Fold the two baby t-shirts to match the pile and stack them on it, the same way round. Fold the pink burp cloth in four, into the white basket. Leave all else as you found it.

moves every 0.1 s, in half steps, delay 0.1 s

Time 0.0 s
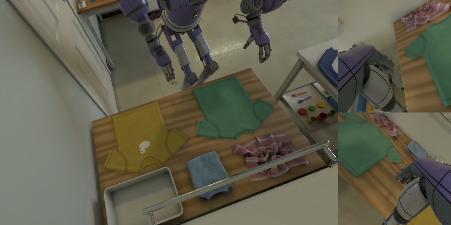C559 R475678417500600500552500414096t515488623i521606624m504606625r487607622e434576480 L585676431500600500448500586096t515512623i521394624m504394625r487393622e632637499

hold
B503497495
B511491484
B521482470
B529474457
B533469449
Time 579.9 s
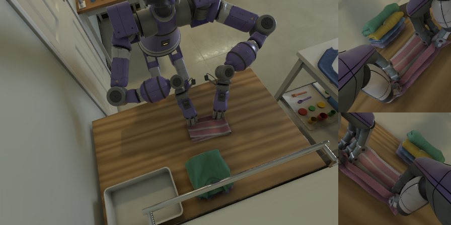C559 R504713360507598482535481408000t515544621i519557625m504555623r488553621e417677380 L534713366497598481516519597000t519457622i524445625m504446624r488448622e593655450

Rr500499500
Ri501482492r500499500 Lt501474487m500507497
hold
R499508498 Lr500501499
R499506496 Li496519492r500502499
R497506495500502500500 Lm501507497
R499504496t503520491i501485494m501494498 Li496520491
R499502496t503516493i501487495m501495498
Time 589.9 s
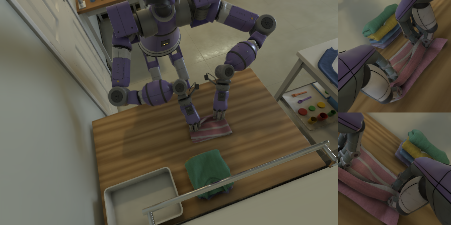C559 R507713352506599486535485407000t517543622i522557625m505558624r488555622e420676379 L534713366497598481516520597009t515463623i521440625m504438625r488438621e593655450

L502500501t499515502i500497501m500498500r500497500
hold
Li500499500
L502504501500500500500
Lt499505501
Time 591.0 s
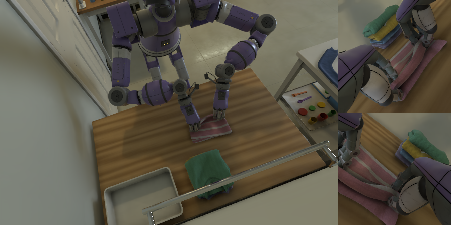C559 R507713352506599486535485407000t517543622i522557625m505558624r488555622e420676379 L534712367497598480516520597011t516465623i521440624m504439624r488441621e594655451

L503484509t499507501i500494501m500496501r500493500
L504482507t499508502i500494501m500495501r500492500
L505480506
L508478507502502501500m500498500
L510478507m500499500
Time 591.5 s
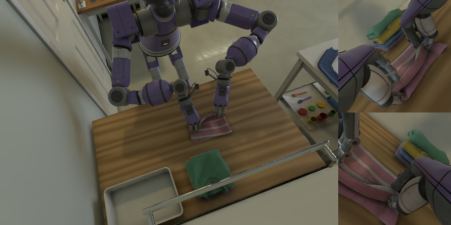C559 R507713352506599486535485407000t517543622i522557625m505558624r488555622e420676379 L535707369497598480516521596024t515473625i521434625m504434625r488433621e595653454

L511478505502502501500
L509480505502504501500t500501500i500499500
L509482505502504499500
L510486503504502499500
L508490500
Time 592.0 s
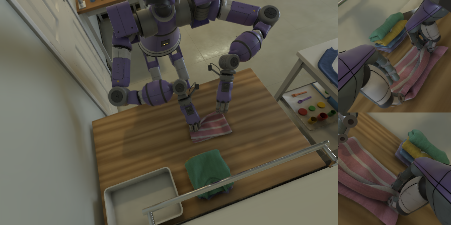C559 R507713352506599486535485407000t517543622i522557625m505558624r488555622e420676379 L538702371497598482519519596026t515474625i521433625m504433625r488432621e597648457

L506494500
hold
L501500498500502500500
hold
hold
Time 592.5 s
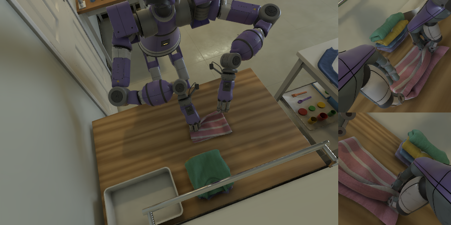C559 R507713352506599486535485407000t517543622i522557625m505558624r488555622e420676379 L539700371496598483520518596026t515474625i521433625m504433625r488432621e597647457

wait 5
R500510500
R500506500500502500500
R500502500 L501502498
R498498499
R501496498498500499500
R501494496496500499500
R501496496494500498500t502525487
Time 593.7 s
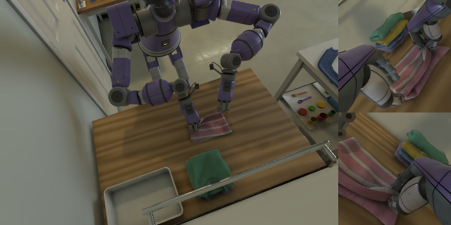C559 R507713352506599485534484407000t517543622i523558625m505558624r488555621e420676379 L539701371496598483520518596026t515474625i521433625m504433625r488432621e597647457

R502498494494500498500m500492497
R504500493494500498500
R505500491492500498500
R502500492494500498500r500499500
R502500494496500499500i497482493
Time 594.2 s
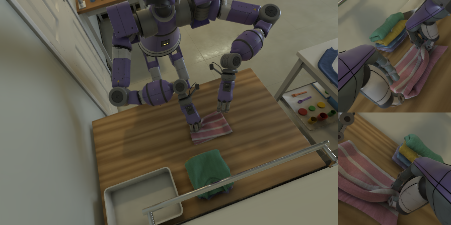C559 R508712351507598480534478408000t517544622i523558625m504558624r488554621e420677379 L539701371496598483520518596026t515474625i521433625m504433625r488432621e597647457

Rt502525487
R500502500498500499500
R500502500t503526487m500492497
R500500500
Ri500481492r500499500
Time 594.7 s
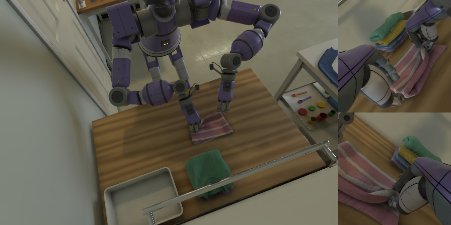C559 R508712350508597478533476409000t516544622i520558625m504557624r488554621e420677379 L539701371496598483520518596026t515474625i521433625m504433625r488432621e597647457

Rt502522489i500483493m501493497
Rt502518492i501486495m501494498
R500498500t502516493m501495498
R500498500498500499500t500508497i501491497m500497499r500502500
R500496500t499494501i500500499m500503500r500508500
R500498500498500499500t498489502i500504500m500505501r500508500
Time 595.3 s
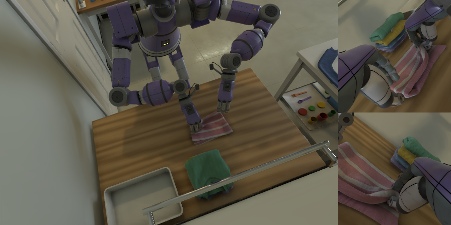C559 R508711350508597477533475409000t517542623i521558625m504557625r488555621e420677379 L539701371496598483520518596026t515474625i521433625m504433625r488432621e597647457

R500496500496500499500t498488501r500507500
R499496502t499489501i500506500m500505500r500506500
R499496502499498498500t500495500i500504500
Rt500497500i500504500m500503500r500504500
R500500500498500499500
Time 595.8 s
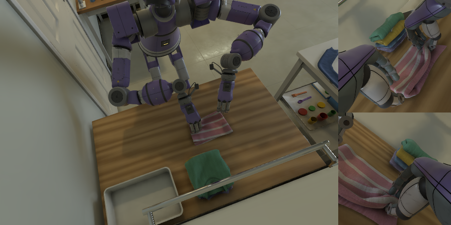C559 R508710350510596475534473410020t515529624i521564625m504564625r488564621e419677379 L539701371496598483520518596026t515474625i521433625m504433625r488432621e597647457

Ri500501500
hold
hold
R501500504t500499500m500501500
R500498508502500501500t500498500i500501500m500502500r500501500
R497496511504500501500
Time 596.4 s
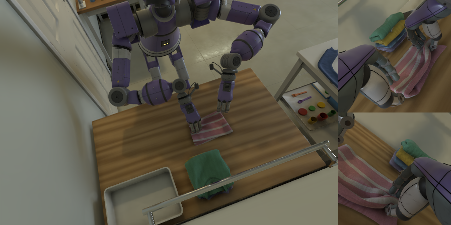C559 R508710351510596475534473410023t515528624i521565625m504566626r488566621e419677379 L539701371496598483520518596026t515474625i521433625m504433625r488432621e597647457

R496494513504500501500i500502500m500502500r500502500
R495492517504500501500
R494490519504500501500
R497488518505498504500e500490494
R497484516505496504500e501486490
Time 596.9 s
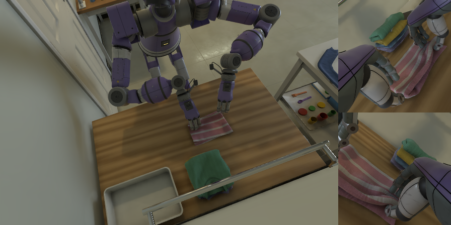C559 R507708355508597478534477409026t515527624i521567625m504568626r488568621e419677379 L539701371496598483520518596026t515474625i521433625m504433625r488432621e597647457

R501480511506494502500
R502480507506492502500
R504478501504490501500
R504478499504490501500
R502480499504490501500
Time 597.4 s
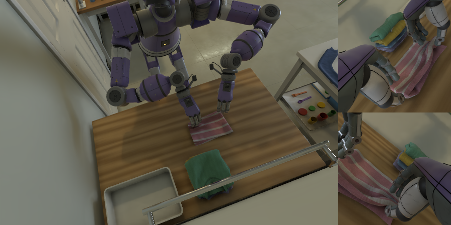C559 R507703357508598483541481411026t515527624i521567625m504568626r488568621e419673377 L539701371496598483520518596026t515474625i521433625m504433625r488432621e597647457

R502480499504492501500
R502484499502492501500
R502490499
R501496498500498500500
hold
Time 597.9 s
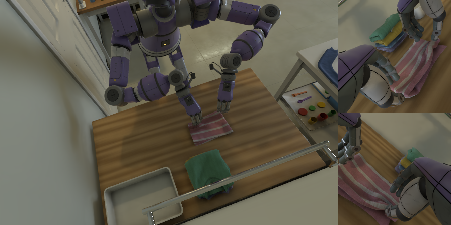C559 R508699357508599485547483413026t515527624i521567625m504568626r488568621e418671376 L539701371496598483520518596026t515474625i521433625m504433625r488432621e597647457

hold
R503498503500494500500 L505496504
R508494507501488502500t500499500 L514492508m500499500r500499500
R516490509501482502500 L525488514500502500500
R519488512502478501500i500501500m500501500r500501500 L534484519500504500500i500499500m500499500
R523486515504472501500 L541480523500506500500
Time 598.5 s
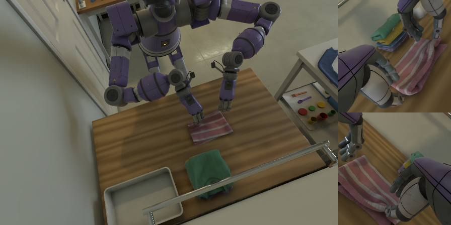C559 R509698358508599486554484417027t515526624i521567625m504568626r488568621e418670375 L542699373496598483520518596026t515474625i521433625m504432625r488432621e598646461

R526486518503468503500t500499500e505478489 L548478527500506500500t500501500m500499500r500499500
R530488519503466503500 L552480528502506501500
R530490519503466503500t500499500i500501500r500501500 L552482528502506501500t500502500i500499500m500499500
R530492519504466501500 L552482528500506500500
R532494520502466501500t500499500m500501499 L554484529500508500500m500499500r500499500
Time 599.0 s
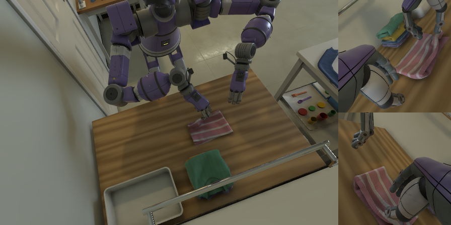C559 R517695363509599492575488435028t515525624i521569625m504569626r488569621e420666373 L554694380495599483526517595028t514475625i521431625m504431625r488431621e600640475

R532496520503466503500 L553486531501508498500
R533500521503468505500m500501500 L553488531501508498500t501501500i500499500m500499500r500499500
R533500521503468505500 L555490531500508500500
R535502523503466505500t501499500i500501500r500501500 L557492532500508500500t500501500i500498500m500499500r500499500
R535502523501466504500e530484492 L557492534500508500500t500501500i500499500m500499500
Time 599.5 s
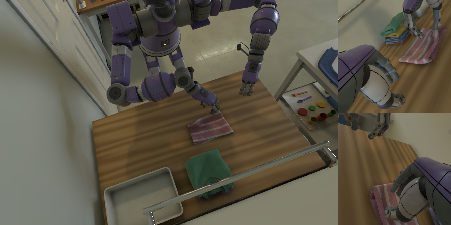C559 R526694369507600497593492464030t514524624i521569625m504570625r488570621e427663371 L570690389495598483533518593031t515476625i521430625m504430625r488430622e598636491

R536504526501466502500m500501500 L557490534502508501500t500502500i500499500m500498500r500498500
R537504524501466504500 L559490534502510501500
R537506524503466505500t500499500 L559492534500510500500i500498500
R537508524501466504500 L558494536500510500500m500499500r500499500
R538510526501466504500i500501500r500501500e527498502 L558494536500510500500t500502500i500498500m500499500r500499500e493504523
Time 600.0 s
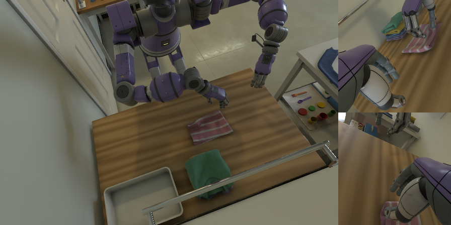C559 R535696376503600500600497495032t515523624i521570625m504571625r488571622e437660370 L585688399493598484540517590035t515478625i521428625m504428626r488427622e596633500

R540510527500466506500 L560494537500510500500m500499500r500499500
R540512527500468508500 L560496537500510500500i500499500m500498500r500498500
R538512526498470506500 L554500535502510499500m500499500r500499500
R531512522499474504500m500501500 L548498529501510498500t500501500i500499500m500499500r500499500
R523510515499482502500 L535498523500508500500
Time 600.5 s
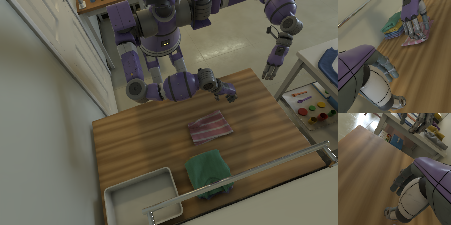C559 R544698382498600499598502522033t515523624i521571625m504571625r488572622e449659371 L599687408492598485548517586039t515480625i521426625m504426626r488426622e595634503

R517508512499486502500 L526500516
L514500508
hold
hold
R500500500
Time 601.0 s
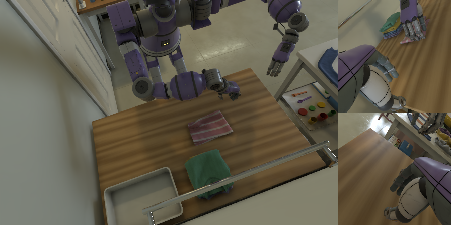C559 R548700385497600499595504532034t515523624i521571625m504572625r488572622e454659373 L604686411491598485551518584040t515480625i521426625m504426626r488425622e594634504

B501499500
B508495500
B521488499
B534480499
B542475499
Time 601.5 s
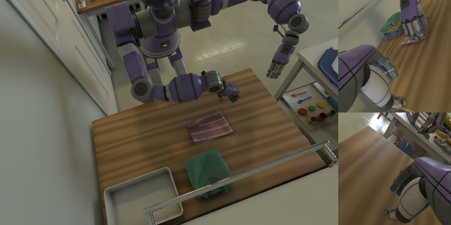C559 R546700377497600498595504532034t515523624i521571625m504572625r488572622e452659364 L602686403491598485551518584040t515481625i521426625m504426626r488425622e593634495

B542475499
B534479499
B522487499
hold
hold
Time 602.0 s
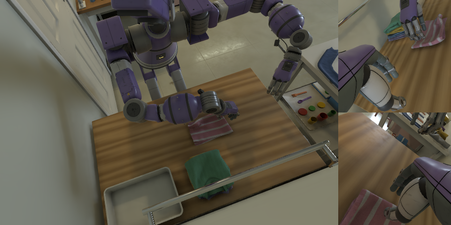C559 R542700358497600499595503532034t515523624i521571625m504572625r488572622e448659348 L598686384491599485551517584040t515481625i521426625m504426626r488425622e589634477

hold
hold
hold
hold
hold
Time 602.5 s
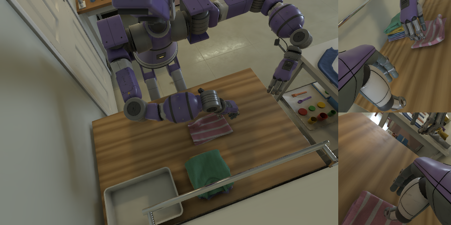C559 R542700359497600499595503532034t515523624i521571625m504572625r488572622e448659348 L598686385491598485551517584040t515481625i521426625m504426626r488425622e589634478

R500508500t500499500
R501518498i500501500r500501500
R501522498499500502500
R502520501t500499500m500501500
R502520501
R501520498t500499500i500501500r500501500
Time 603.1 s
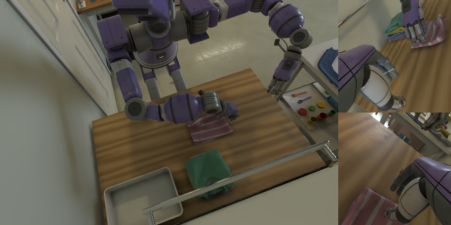C559 R542704359496600498595504532035t515522624i521572625m504572625r488573622e448660348 L598686385491598485551517584040t515481625i521426625m504426626r488425622e589634478

R501520498499500502500
R501518498
R501512498
R500506500
hold
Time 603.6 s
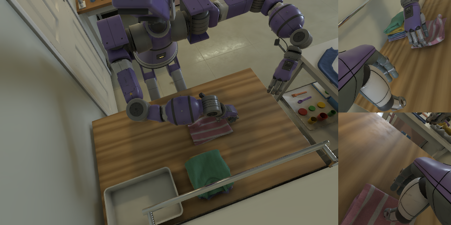C559 R542709358495600498595505532036t515521624i522573625m504573625r488574622e449663349 L598686385491598485551517584040t515481625i521426625m504426626r488425622e589634478

hold
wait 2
R500502500
R500506500
R500510500
R500512500
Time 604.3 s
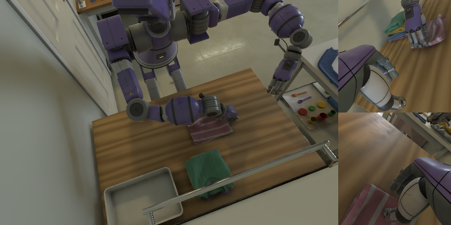C559 R542710359495600498595505532037t515521624i522573625m504573625r488574622e449663350 L598686385491598485551517584040t515481625i521426625m504426626r488425622e589634478

R500512500
R501512498
R501512498
hold
hold
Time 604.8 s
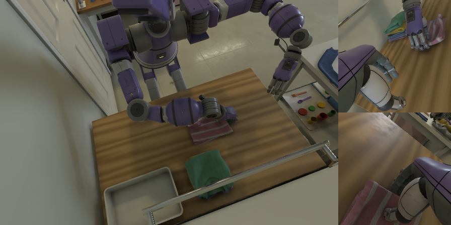C559 R542713358495600498595505532037t515521624i522573625m504573625r488574622e449665350 L598686385491598485551517584040t515481625i521426625m504426626r488425622e589634478

hold
R500502500
R500504500
R500508500
R498508499i499500500
R498508499t500501500r500496500
Rt501507499i500497499m500498499r500494500
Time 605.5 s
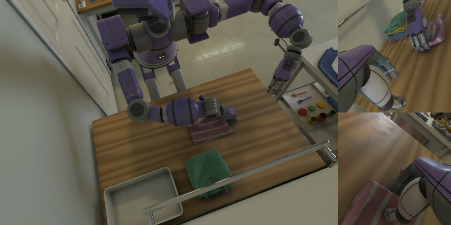C559 R543713359496600498595505532037t515521624i521572625m504572625r488574622e449665350 L598686385491598485551517584040t515481625i521426625m504426626r488425622e589634478

R496508499t501515497i500492499m500496499
R496508499500502500500t502525493i499486497m500493498
R496508499t502523493i499487497m500493498r500498500
Rt503522492i499486496m500492498r500497500
Rt501512496i500491498m500493499r500495500
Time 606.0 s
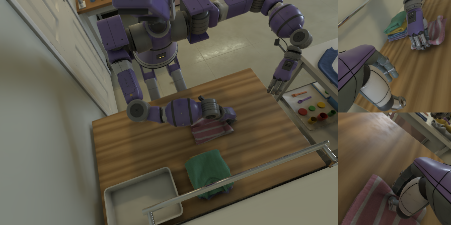C559 R542714359496600499595504531004t517544618i520560622m504565623r488567622e448666350 L598686385491598485551517584040t515481625i521426625m504426626r488425622e589634478

R497506497500500500500t501506499i500493499r500495500
Rt500504499m500496500r500495500
R496508499t500501500i500495499m500497500r500496500
R496508499500500500500t499499502i500496500m500498501r500497500
R494508498t499496502i500498500r500497500
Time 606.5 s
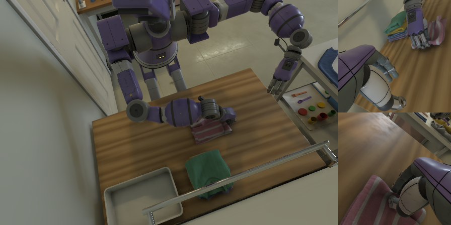C559 R542714359497600499595503531001t517544619i520560624m504561624r488560622e448666350 L598686385491598485551517584040t515481625i521426625m504426626r488425622e589634478

R494510498t500500501i500496500m500498500
R494510498t500499501r500497500
Rt500504499i500494498m500497499
R494510498
R494508498500500500500t501510497i500490497m500495499
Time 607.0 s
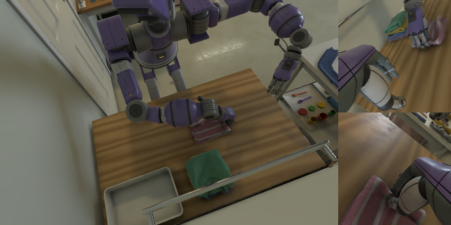C559 R542713358497600499595503531001t516544621i521560624m504559624r487557622e447666350 L598686385491598485551517584040t515481625i521426625m504426626r488425622e589634478

R494508498t501512495i500488496m500494498r500499500
Rt502518491i499484494m500492497
R496510499t502520490i499483493m501491496r500498500
R495510496t502521489i499482493
R495508496
R495508496500500500500i500481493m500491496
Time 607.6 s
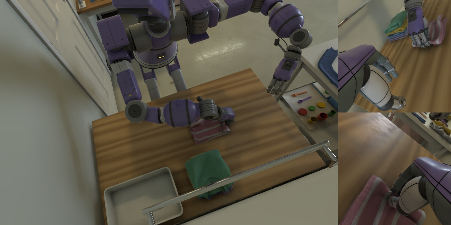C559 R541713358498600499595502531000t517545621i520560625m504558624r487555622e446666350 L598686385491598485551518584040t515481625i521426625m504426626r488425622e589634478

Rt502521489r500499499
Rm500491496
R496510499i498481492m501490496r500498500
Rt502522488
hold
hold
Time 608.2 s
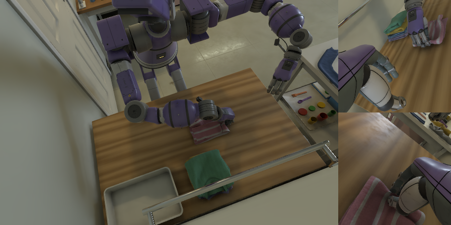C559 R541713358499600499595501532000t517544621i521559625m504557625r487553622e446667350 L598686385491598485551517584040t515481625i521426625m504426626r488425622e589634478

hold
R497504497
R497496497
R495484496t502523489i499480492
R494474498501500502500
R492466498
R492460498499500502500t502523488m500490496r500499500
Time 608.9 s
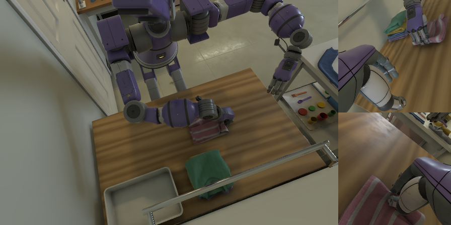C559 R540710358497600500595503531000t517545621i521559626m504557625r487553622e445664349 L598686385491598485551517584040t515481625i521426625m504426626r488425622e589634478

R489460497499500504500i499479491
R487462496499500504500t502524487
R483462495499500504500m501489495r500499500
R483462493498500506500
R483464495498500506500
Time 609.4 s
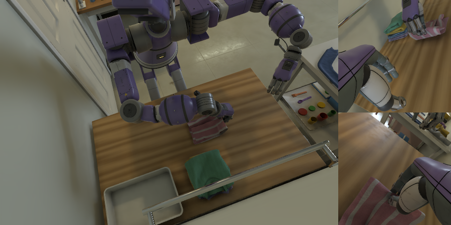C559 R537700356495600499595505531000t517545622i520560626m504557625r487552622e444660347 L598686385491598485551518584040t515481625i521426625m504426626r488425622e589634478

R481466494498500506500
R479466494498500506500
R480468492
R478466491498500506500e488472490
R476468491500500506500e488472490
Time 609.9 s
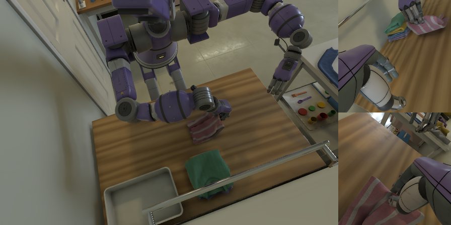C559 R531691355491600497595510531000t517545622i520560626m504557625r487552622e441654344 L598686385491598485551518584040t515481625i521426625m504426626r488425622e589634478

R478472491500500506500
R480476492499500504500
R485482493
R491488495499500502500
R494494498
